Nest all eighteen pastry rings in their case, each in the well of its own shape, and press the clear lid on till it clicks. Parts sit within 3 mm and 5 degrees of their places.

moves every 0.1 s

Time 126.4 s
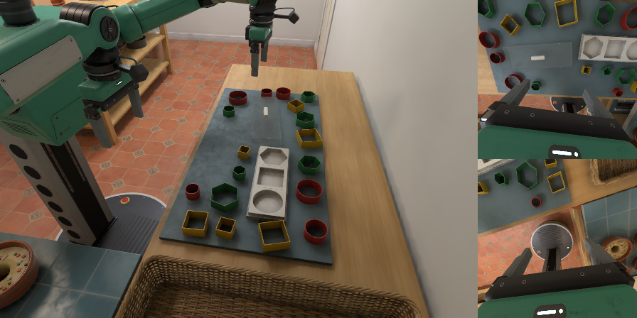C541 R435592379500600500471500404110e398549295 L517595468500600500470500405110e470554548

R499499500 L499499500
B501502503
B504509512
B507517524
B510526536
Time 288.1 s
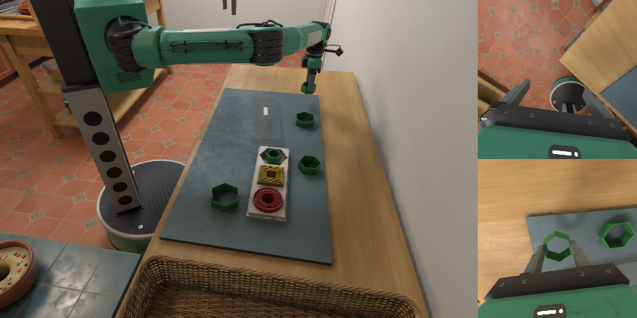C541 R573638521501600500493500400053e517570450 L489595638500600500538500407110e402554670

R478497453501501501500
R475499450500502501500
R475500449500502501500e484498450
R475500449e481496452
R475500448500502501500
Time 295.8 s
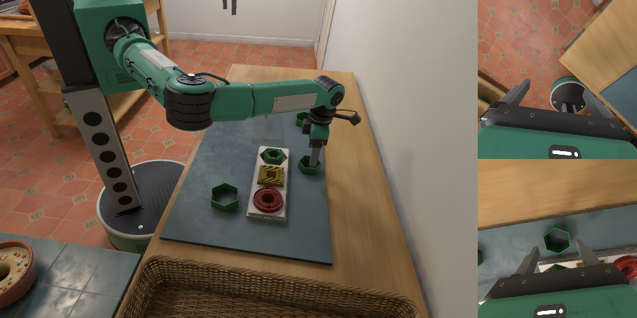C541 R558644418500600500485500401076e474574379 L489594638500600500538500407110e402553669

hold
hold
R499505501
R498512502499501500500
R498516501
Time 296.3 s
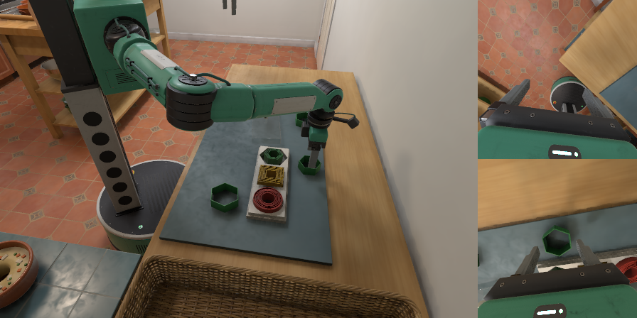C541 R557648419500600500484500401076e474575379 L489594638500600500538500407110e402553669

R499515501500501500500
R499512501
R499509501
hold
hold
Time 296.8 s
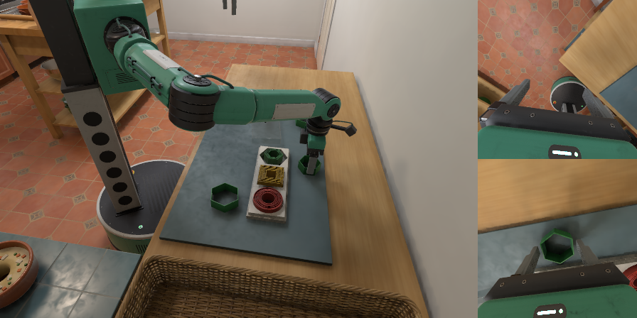C541 R557653419500600500483500401076e476575380 L489594638500600500538500407110e402553669

hold
R499499500500500500480
hold
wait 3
R499498501500500500493
R499498501500500500504
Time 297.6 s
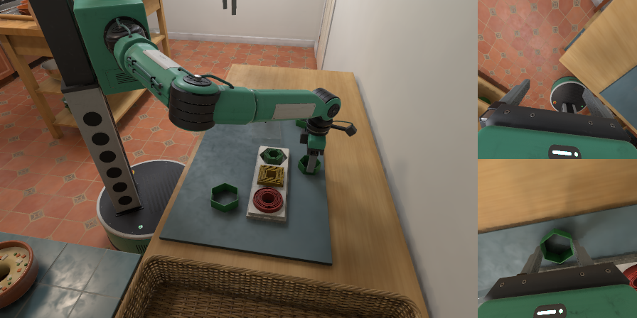C541 R557653419500600500483500401061e476575380 L489594638500600500538500407110e402553669

hold
R498499500
hold
hold
hold
R500491501
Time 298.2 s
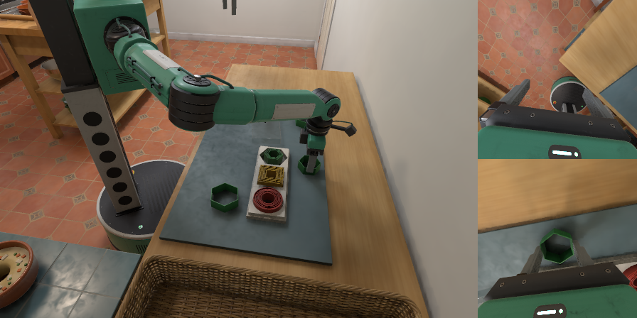C541 R557653419499600500483500401061e475575380 L489594638500600500538500407110e402553669

R500484501
R499477500
R497472501
R491473503
R481479506
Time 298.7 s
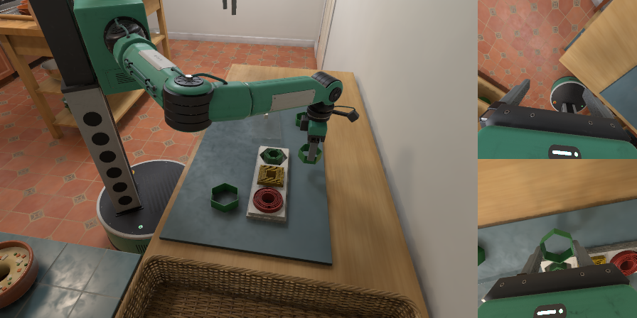C541 R555641420500600500483500401061e473575378 L489594638500600500538500407110e402553669

R467486511
R456493515
R453501515
R456507514
R467509511501500500500
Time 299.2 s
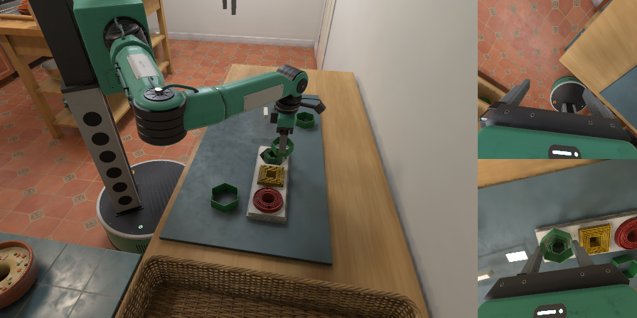C541 R533641427500600499483500401061e460578371 L489594638500600500538500407110e402553669

R480507507
R490504504
R494502501
hold
hold
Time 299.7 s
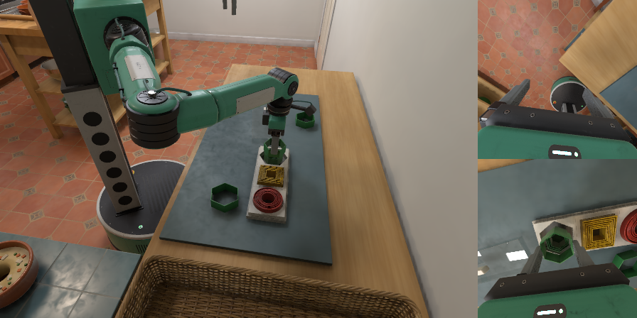C541 R529643428500600500483500401061e456578369 L489594638500600500538500407110e402553669

R499499501
hold
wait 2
R499500500
R498502500500499501500
R498504500
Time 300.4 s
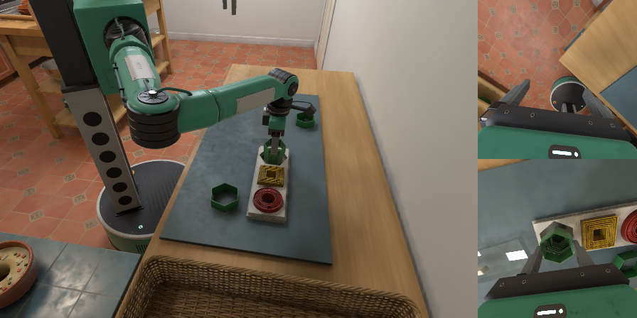C541 R529643428500600500484500401061e457578370 L489594638500600500538500407110e402553669

R499505500
R499504500
R499504500
R499504500
R499505500
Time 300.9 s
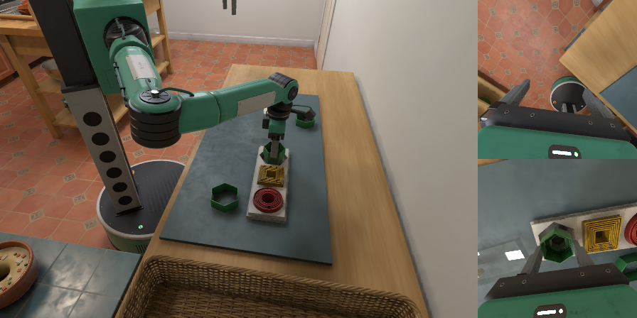C541 R529646428499600500484500401061e457578370 L489594638500600500538500407110e402553669

R498505500
R498504500
R499504500
R499505500
R499505501
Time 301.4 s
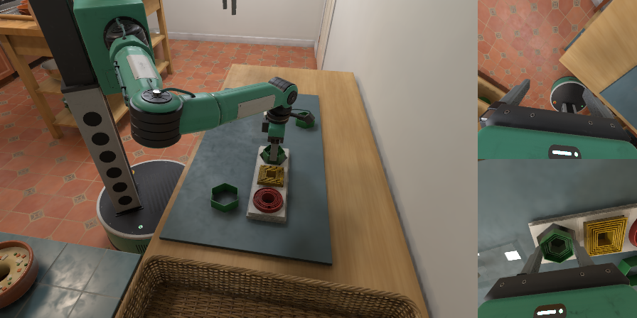C541 R529650428499600500484500401061e458578370 L489594638500600500538500407110e402553669

R499504501
R499504500
R499504500
R499503500
hold
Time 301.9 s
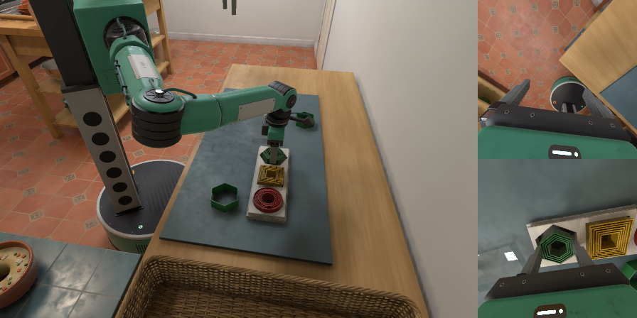C541 R529652428499600500484500401061e458578370 L489594638500600500538500407110e402553669

R499500500
hold
hold
R499500500500500500523
hold
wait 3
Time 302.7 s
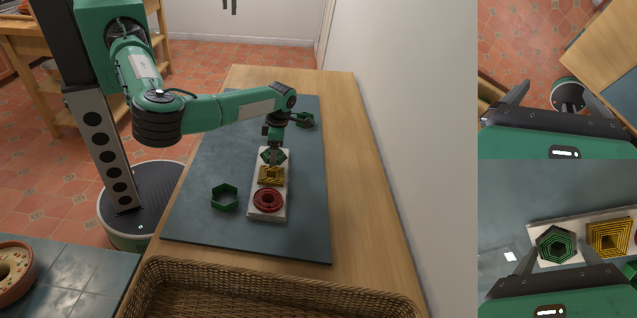C541 R529653428499600500484500401084e458578370 L489594638500600500538500407110e402553669

hold
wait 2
R499490501
R500482502
R504479507500502500500
R508480514500503500500
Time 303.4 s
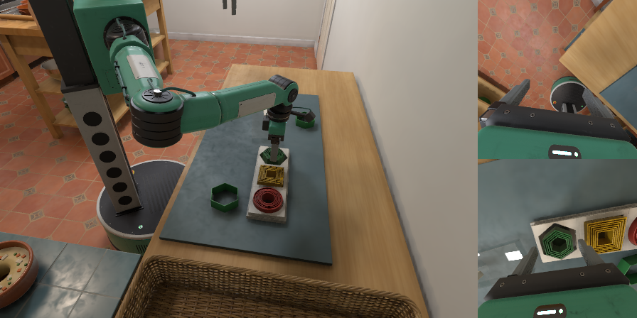C541 R530647429499600500483500401084e459578370 L489594638500600500538500407110e402553669

R515482524500505500500
R520484532499507500500
R523490538499508499500e540488524
R525496540500509499500e542486527 Le502503500
R525499541500509499500
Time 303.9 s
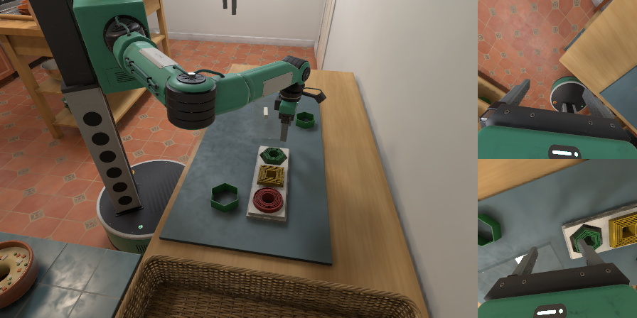C541 R541641446499600499470499405084e477573381 L489594638500600500538500407110e402553669

R526499541500509499500
R526499542501509500500
R525499541501509500500
R525499541500509499500
R525499541500509499500
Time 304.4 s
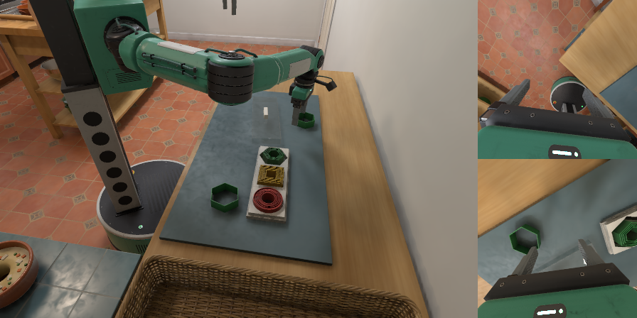C541 R556641469499600500454499411084e496570399 L489594638500600500538500407110e402554669

R523502537500508499500e527497538
R520505531500507499500e522499534
R514506522500505499500e515501525
R507505513
R502502505
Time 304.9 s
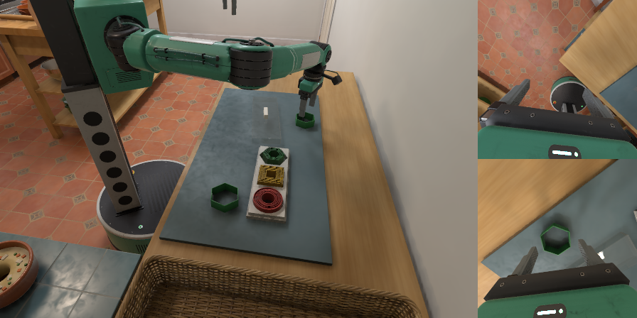C541 R565644484499600499444499417084e506570414 L489594638500600500538500407110e402554670

R500500501
hold
hold
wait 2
R499499500500501500500
R499499499
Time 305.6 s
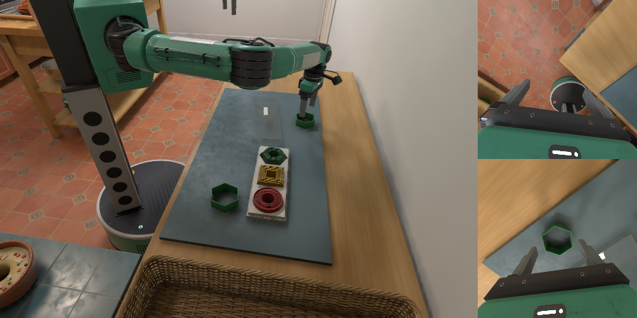C541 R566644484500600499444499417084e506570415 L489594638500600500538500407110e402554670

hold
hold
hold
R498505500
R498512500501502499500
R498516500
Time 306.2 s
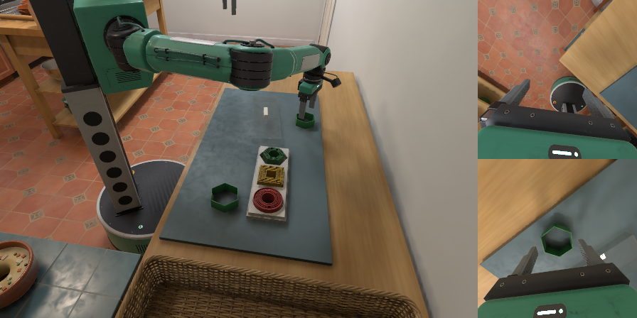C541 R565647484500600500443500418084e506571414 L489594638500600500538500407110e402554670

R498516499500501500500
R499514500
R499509500
R499504500
hold
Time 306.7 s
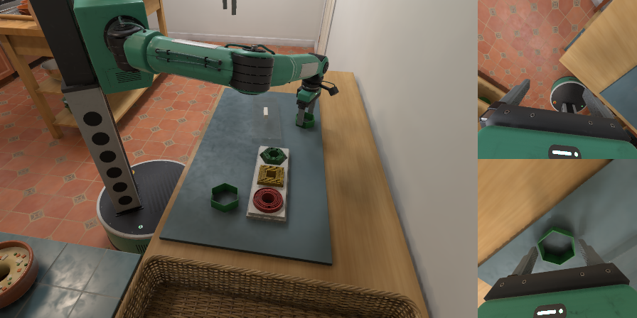C541 R565653484500600500442500419084e507574415 L489594638500600500538500407110e402554670

hold
hold
R499498500500500500480
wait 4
R499499499500500500493
R499499500500500500504
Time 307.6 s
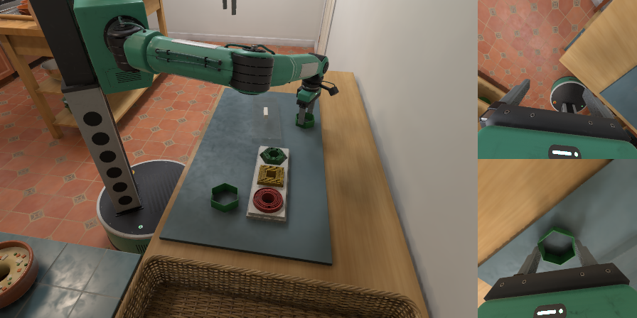C541 R565653484500600500442500419069e507574415 L489594638500600500538500407110e402554670

R499499500
hold
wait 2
R499493500
R500485500500500499500
R500477500
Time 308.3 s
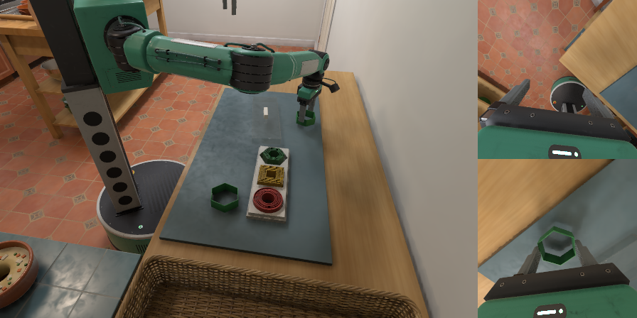C541 R565649484501600500442500419069e507573415 L489594638500600500538500407110e402554670

R498472499
R495473494500499500500
R491478487500497500500e492490488
R484487477500495501500
R478493468500493501500
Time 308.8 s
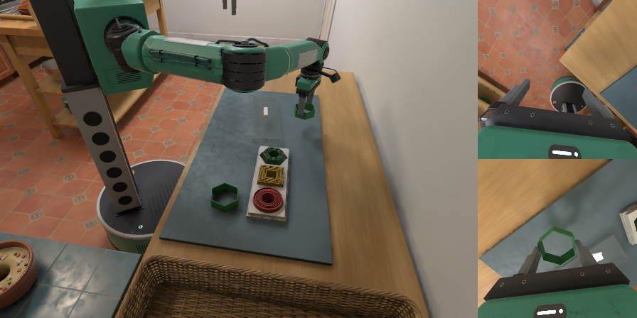C541 R560639477500600500447500415069e502568408 L489594638500600500538500407110e402554670

R475497462500491500500
R473498460500491500500
R472499459500491501500
R473499459500490501500
R473499459500490500500
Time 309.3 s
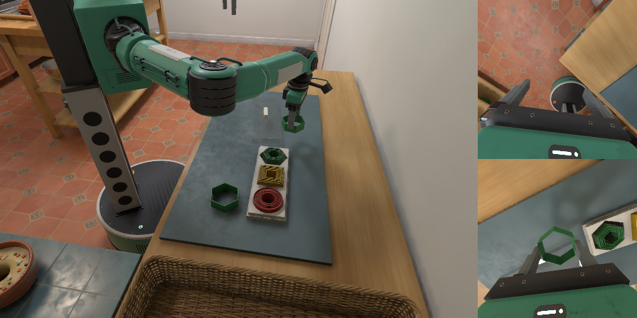C541 R546638455501600501463501407069e485571388 L489594638500600500538500407110e402554669

R473499460499491500500
R472499459499491500500
R473500460500491501500
R475504463500492501500
R479509469500493500500
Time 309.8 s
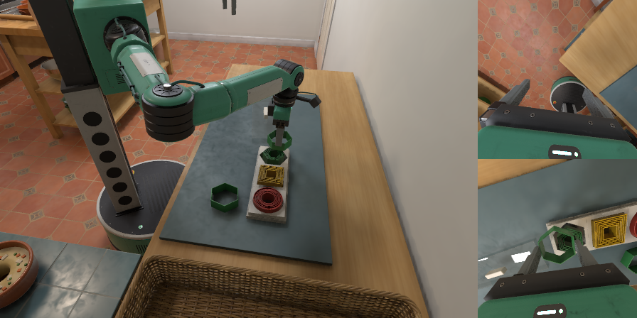C541 R533640433500600501479501402069e464577373 L489594638500600500538500407110e402554669

R485509479499495500500
R490506487499497500500
R494503493
R497501497
R498500499
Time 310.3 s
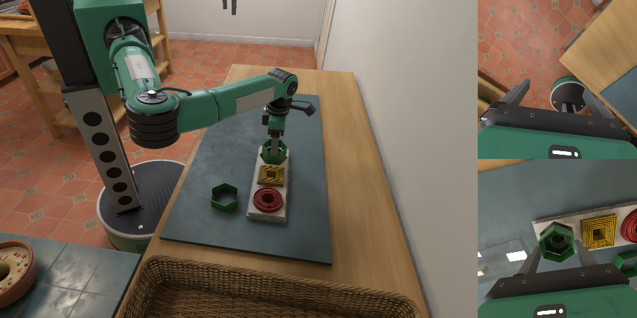C541 R529643428501600500483500402069e456578369 L489594638500600500538500407110e402554669

hold
hold
R499498501500499500500
hold
hold
R499499500
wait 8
R499499501
hold
hold
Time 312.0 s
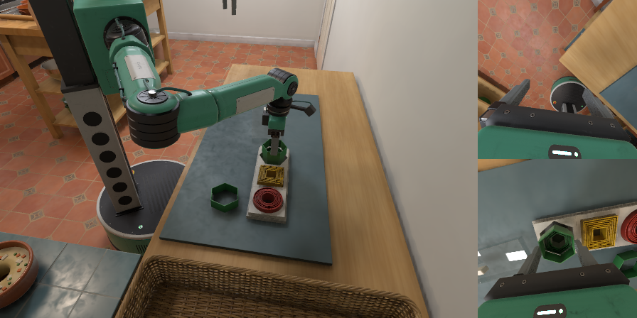C541 R529643428500600500483500401069e457578369 L489594638500600500538500407110e402554669

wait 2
R499498500501500501500
R499499500
R499502500501500500500
R498505500
R498505500
